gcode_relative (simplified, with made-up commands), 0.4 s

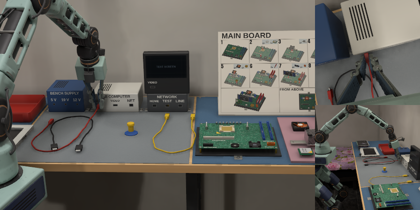R 702 42 46, 32 7 -94, 24 -97 1, 11. Camera -881 -756 682, 88 32 -35, 33 -94 -4

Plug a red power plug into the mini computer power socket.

G91 G1 X-2.2 Y-0.4 Z-0.2 A0.1 B-0.2 C0.1 S0.0
